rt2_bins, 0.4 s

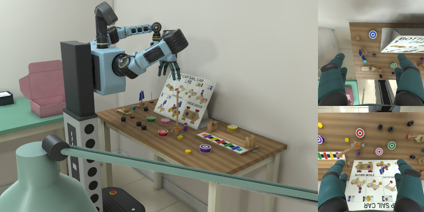R 363 -192 313, 0 0 -100, 0 100 0, 112, tips 19 -66 131, 19 66 131, -19 66 131, -19 -66 131. L 554 170 331, 0 0 -100, 0 -100 0, 112, tips 19 66 131, 19 -66 131, -19 -66 131, -19 66 131. Base. Camera -817 -1606 719, 59 75 -30, 79 -62 0

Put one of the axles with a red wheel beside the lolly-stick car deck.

0 128 128 128 128 128 128 0 128 128 128 128 128 128 128 128 128 128 128 128 129 137 113 128 128 135 49 128 117 128 128 139 128 128 139 128 128 117 128 128 128 128
